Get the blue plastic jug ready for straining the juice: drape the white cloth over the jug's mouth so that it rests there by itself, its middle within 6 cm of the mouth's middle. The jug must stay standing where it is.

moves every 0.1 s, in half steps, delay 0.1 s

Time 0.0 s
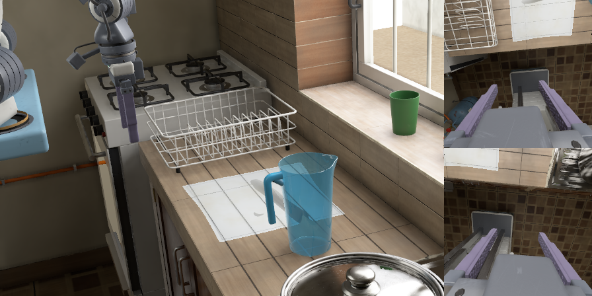C522 R447611563500600500529500404080e394499575 L432601677500600500529500404080e369499669

hold
R501502502 L502504501
R505508510 L504508499
R512520522 L513522500
R521532535500500500495 L521536500500500500495
R532548553 L531554501
R542562569500500500495 L541572504500500500495
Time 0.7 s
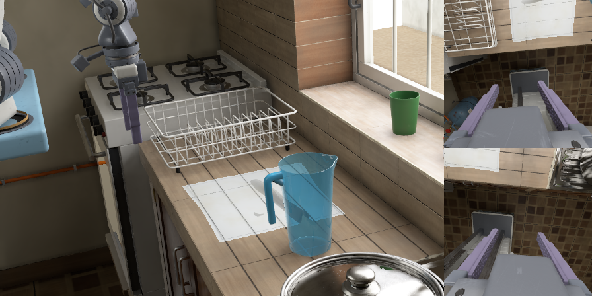C522 R449614566500600500529500404075e397499575 L433603677500600500529500404075e372500669

R551574582 L547584504
R554582587500498500494 L551592503500500500494
R555584589 L551594503
R555584587502498499495 L553596503501498498495
R555586587 L551598503
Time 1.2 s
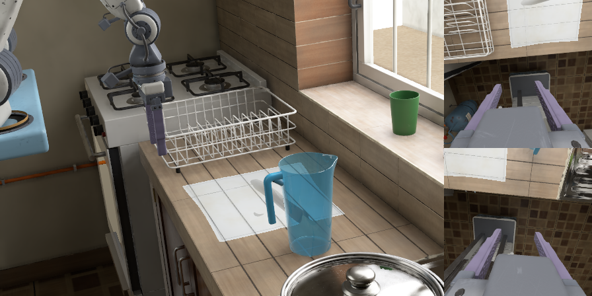C522 R460630583499600499530500405059e420508581 L443622677499600500529500404059e393508671

R554588585502500499495 L551598503501498498495
R555590583501500498500 L551600503
R553592580501500498497 L551602505500500500497
R552594578 L549606504
R550596577 L547610504
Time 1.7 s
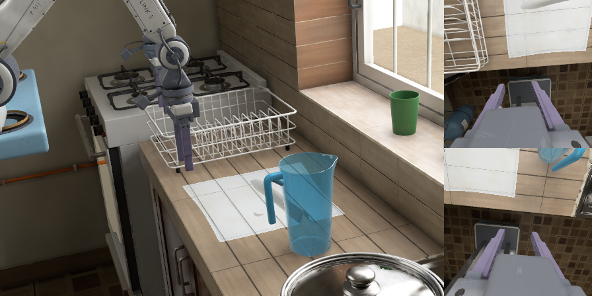C522 R471648600500600500530500405051e437523592 L454642678499600500530500405051e411522673

R549598575 L545614503
R548602571 L543616504501498498500
R545606566501498498500 L541620504
R541610558 L537624503
R533610550 L530624503
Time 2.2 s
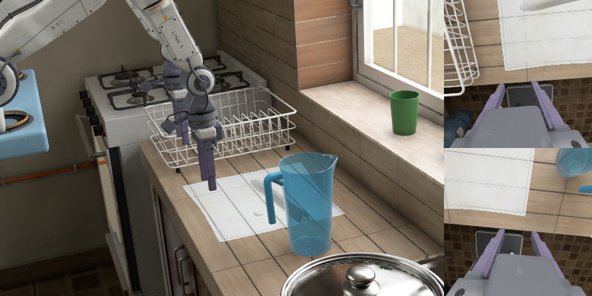C522 R481669614500600500531500405051e449543603 L463666679499600500531500405051e426542674

R526606539 L524618503
R519594528 L518604501
R513578519 L512588501
R507558511 L506568500
R503540505 L502546501
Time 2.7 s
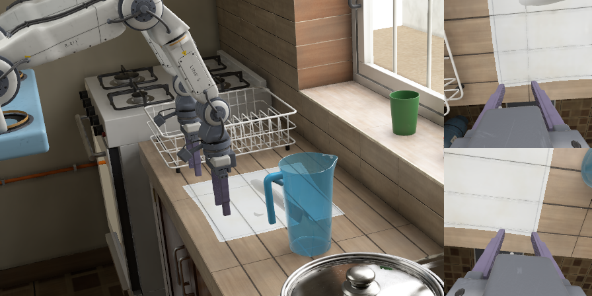C522 R486687621500600500531500405051e454559608 L467686679499600500531500405051e432558675

R501524502 L500528500
R500512500
hold
hold
hold
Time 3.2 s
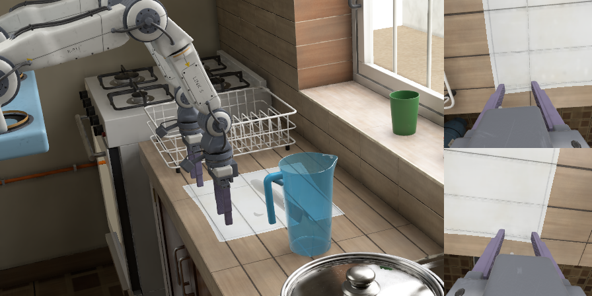C522 R486692621500600500531500405051e455564608 L467692679500600500531500405051e433564675

R500508500 L500508500
R498520499501500502500 L500520500498500499500
R499530498 L498530499
R499534498 L498534499
R501528498 L498530499
R498524499 L500524500
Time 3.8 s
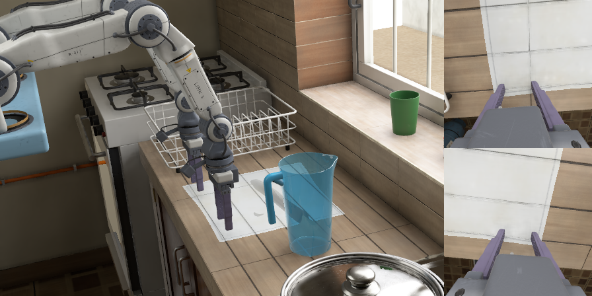C522 R486697621499600500531501405051e456568608 L467697679500600500531500405051e434568675

R500516500 L500518500
R500512500 L500514500
R500510500 L498512499
R500510500500500500489 L501512498500500500490
R499510502 L501510496
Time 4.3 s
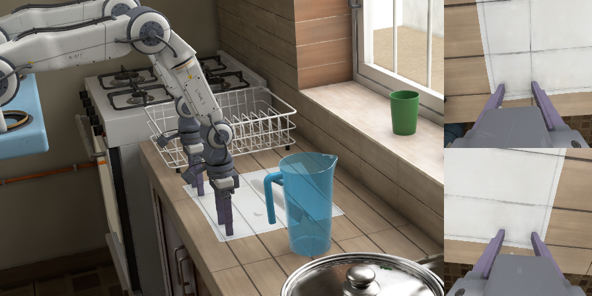C522 R486699621500600500531500405051e456570608 L467699679500600500531500405051e434570675

R496508505500500500490 L500508492500500500490
R495508509 L501508490500500500490
R493506510500500500490 L501506490499500502490
R492506512 L501506488498500501490
R492506512499500502490 L501506488499500502490
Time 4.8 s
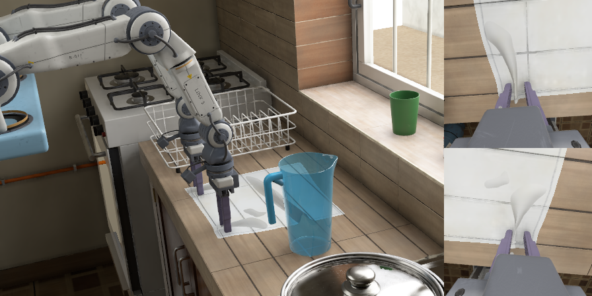C522 R486699622500600500531500405021e455570610 L468699677500600500531500405022e434571674

R492506512 L501506488500500500490
R493506510501500502494 L502506486500500500493
R493506510502500501494 L502506486500500500494
R495506511 L502506486
R495506511500500500500
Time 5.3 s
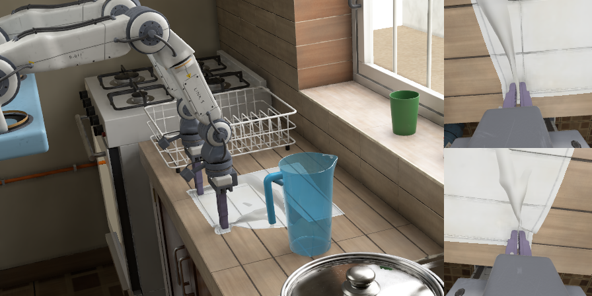C522 R485699624500600501531501405002e455570611 L469699675500600500531500405006e434571672

L500506494
L499506496498500499490
hold
hold
hold
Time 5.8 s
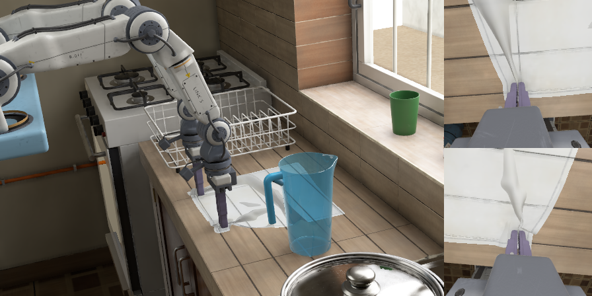C522 R485699626500600500531500405002e455570612 L469699674501600500531499405002e435571672

R500498500 L500498500
R501486502 L502488501
R507464504501500498500 L510464503501500498500
R517438507502500494500 L517440505502500494500
R531412509505500489500 L533412508501500488500
R547394512506500485500 L546394507502500480500
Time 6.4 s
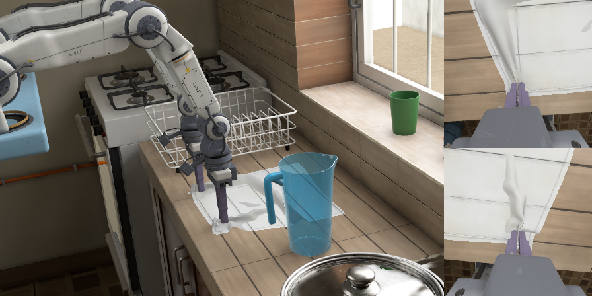C522 R487693626502600501531500405002e453563611 L471693674502600500531499405002e433564672

R559382513511500478500 L560382507502500471500
R566380516512500474500 L569380508503500468500
R573384513513500470500 L574384510503500463500
R578390511512500468500 L579388509504500459500
R579396507512500466500 L579394507504498457500
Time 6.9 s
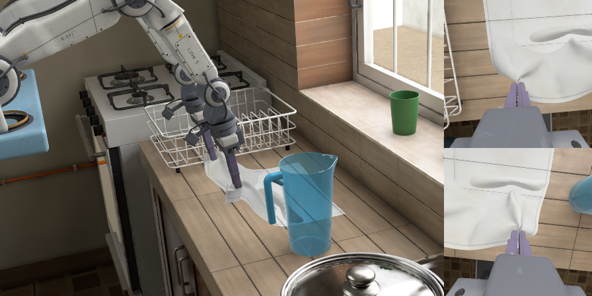C522 R497672629516598507531502405002e450549608 L482673676520598501531495405002e429549672

R580400505513498464500 L580400505504498457500
R582404504511498464500 L579404501502498457500
R585408500509498463500 L580408497500498456500
R588410497509498463500 L581410495500496456500
R592412494507496462500 L582412491499496456500
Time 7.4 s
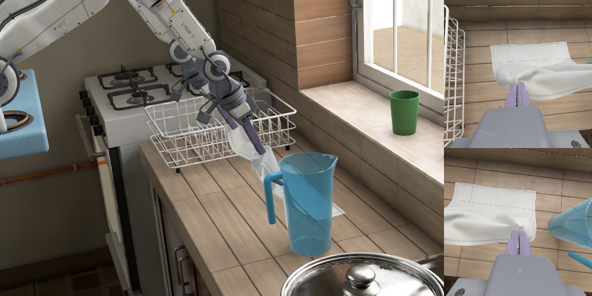C522 R514652630539591515533502406002e446537603 L498652677548588503529488405002e423538671

R595412491507496462500 L584412485496496457500
R596414485503496463500 L585412479496496457500
R601412476501496463500 L590412472492496458500
R605412469498496464500 L590412464489496459500
R608414459494496465500 L591414454486498462500
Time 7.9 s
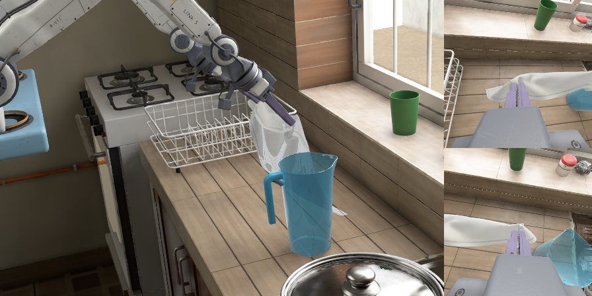C522 R535633627562576520535495407002e445534598 L517633673573568503526475407002e422535669

R607416450491496468500 L590416443485498466500
R604420439489498474500 L587420432483500472500
R598424429485500479500 L582426422481500480500
R590432414484500485500 L575434410481502488500
R583442404482502490500 L568440399479502494500
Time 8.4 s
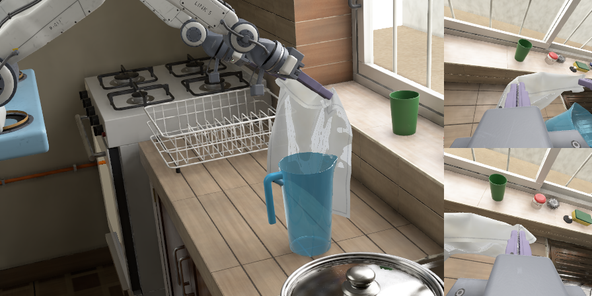C522 R554618617574565517535483408002e448535593 L533618662585553498521462410002e423537665

R569450395481502494500 L558450390480504498500
R557458392483502495500 L548460389481506501500
R543470398484504497500 L535470396485506502500
R532478407486504498500 L526478405487506502500
R521484421488504499500 L518484420489504501500
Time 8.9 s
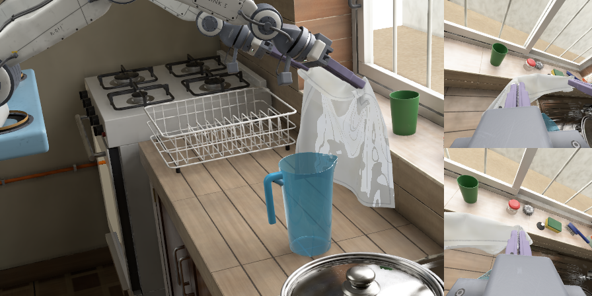C522 R568608597578563508533470410002e451539585 L545608641586550489518450416002e425543657

R513490435 L512490433491504502500
R508494452494504498500 L507492450494504500500
R505496468 L504496466
R503498484
hold
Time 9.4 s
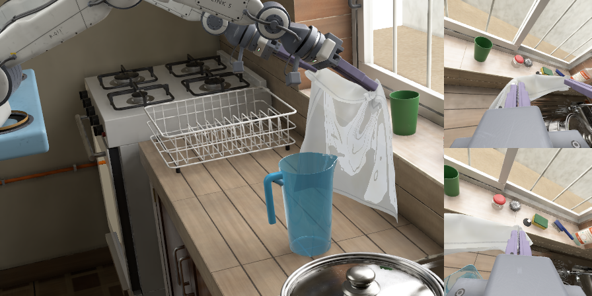C522 R571606584578562502531465412002e452541580 L547606628585550483517445418002e427547652

L499500496
hold
hold
hold
hold
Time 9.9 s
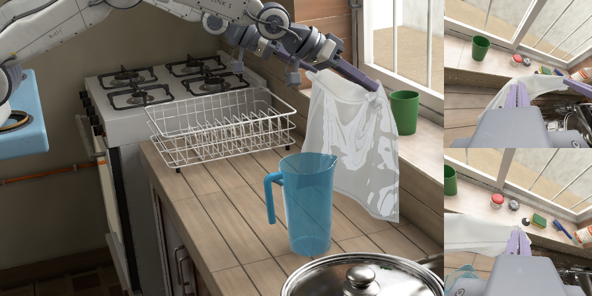C522 R571606584578562502530465412002e452541580 L547606627585550483516445418002e427547651

hold
hold
hold
hold
hold
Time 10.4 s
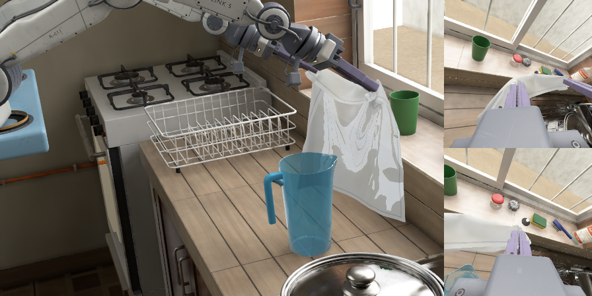C522 R571606584578562502530465412002e452541580 L547606627585550483516445418002e427547651

hold
hold
hold
hold
hold
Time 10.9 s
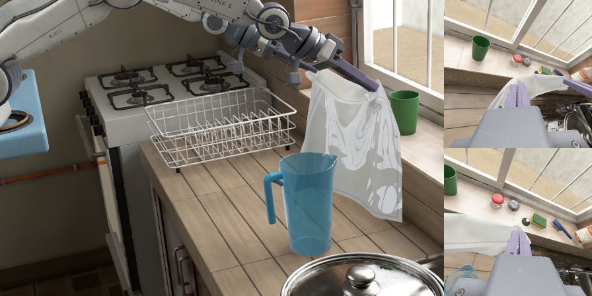C522 R571606584578562502530465412002e452541580 L547606627585550483516445418002e427547651

hold
R491500495 L493500496498500499500
R482500490498500501500 L482500490
R465500479497500503500 L465500479497502503500
R446504470496500507500 L446504470496504507500
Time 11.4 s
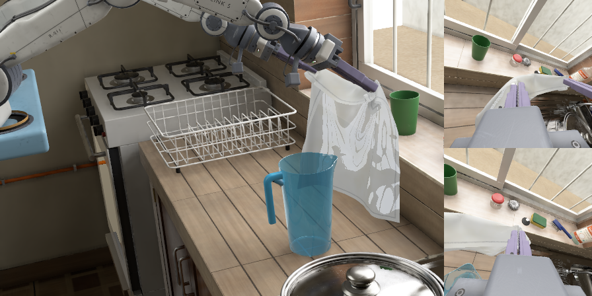C522 R569606583578562502530464412002e451538580 L546606626585550482516444419002e425544651

R423512456496502513500 L423512456495504517500
R405520447494502519500 L405520447496504526500
R398528443495502525500 L398528443499506533500
R400534443493502531500 L400534443499506537500
R407540447494502534500 L406540445503504540500
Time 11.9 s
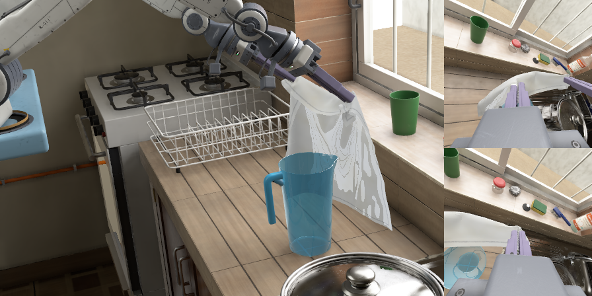C522 R553609573571571499533465413002e443527576 L530609617576561479522445419002e418534647

R414544452496502536500 L413542449504504543500
R421546456497502537500 L420546453506502543500
R427550459497502537500 L427548459506502543500
R430552461497502537500 L430552462508502542500
R434556464498502535500 L434556464508502542500
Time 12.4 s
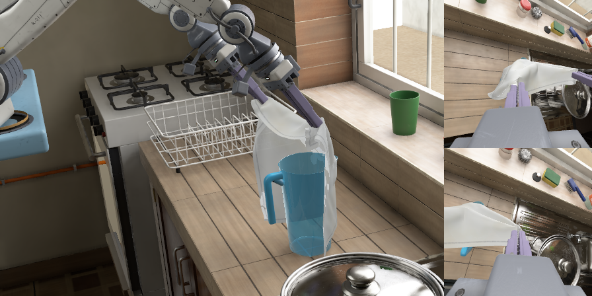C522 R536618564551586496540472413002e441525572 L513619608555581480535456417002e417534642

R436562464500500535500 L436562464511502541500
R437568465502500536500 L439568465511500541500
R439576467502500536500 L439578467513500539500
R443586468502500536500 L443586468513500539500
R450590473502500530500 L450590473513500533500
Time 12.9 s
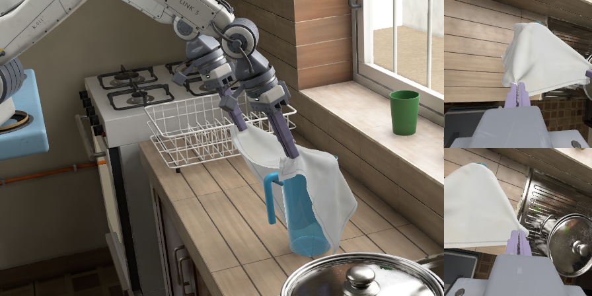C522 R525630558531595496545482413002e444529569 L501630601532594486543472414002e419541637

R459588477501500523500 L459588477510500528500
R470578483501500517500 L469578485507500519500
R481564488 L480564490
R489546495 L487548494503500505500
R492532498 L493532496
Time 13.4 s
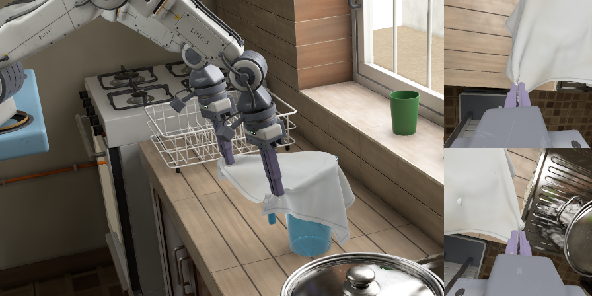C522 R516648553515599498548491413002e451540565 L493648597514599493547487413002e423556631

hold
L498508499
hold
R500500500
hold
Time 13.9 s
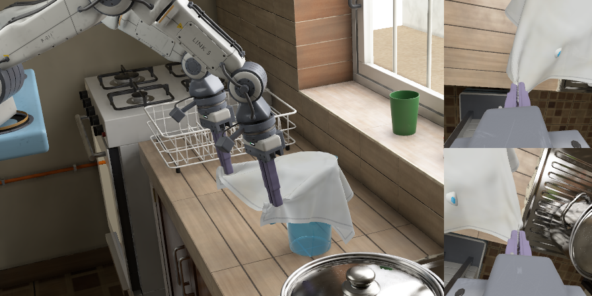C522 R516651553515599497548491413002e451541565 L492651596514599493547487413002e424558631

hold
R500500500
hold
hold
R500500500500500500538 L500500500500500500538
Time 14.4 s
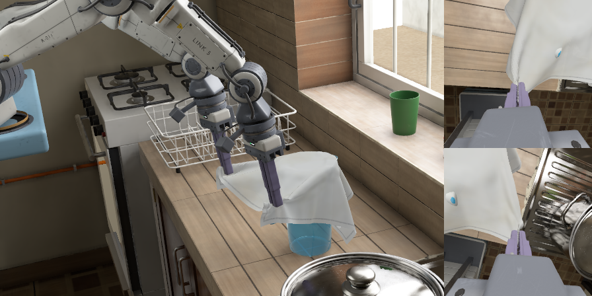C522 R516651553515599497548491413002e451541565 L492651597514599493547487413002e424558631

hold
hold
hold
R498498499 L500498500
R498494499 L498494499
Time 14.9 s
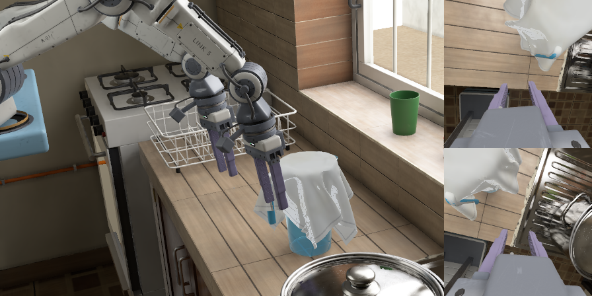C522 R516651553515599497548491413040e451541565 L492651596514599493547487413040e424558631

R495484496 L495486496
R489470495 L489472495
R480452490 L480452490
R471428485 L471428485
R463410478 L463408478498500501500
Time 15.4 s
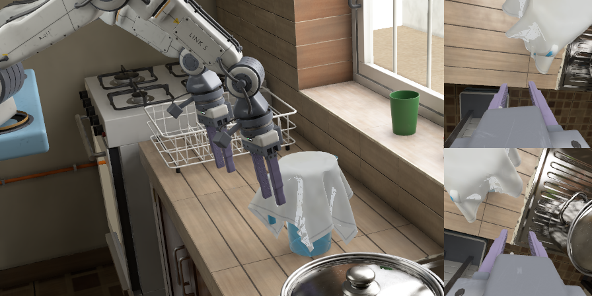C522 R514647552515599497548491413040e449537565 L491648596514599493547487413040e422554631

R457396475499500502500 L457396477
R457396477 L457396477
R462406480 L462406480
R470426483 L470426483
R479450487 L479448487
